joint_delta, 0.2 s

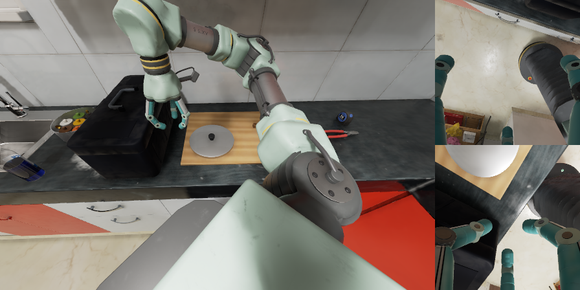R joints 101 47 -73 115 -126 141 62, 411 -230 266, 0 0 -100, -71 71 0, 46, tips 0 -32 146, 27 16 147, -27 15 146. L joints 135 23 -112 63 -104 136 -103, 519 191 436, 0 0 -100, 0 -100 0, 142, tips 0 82 147, 71 -41 147, -71 -41 147. Torso joints 355. Base. Head -48 48. Camera 76 -61 548, 45 -50 -74, -74 -67 0

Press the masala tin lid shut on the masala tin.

R500498499498499500499500t500500500i500499500m501500500 L499500499497500500497500 B489491500
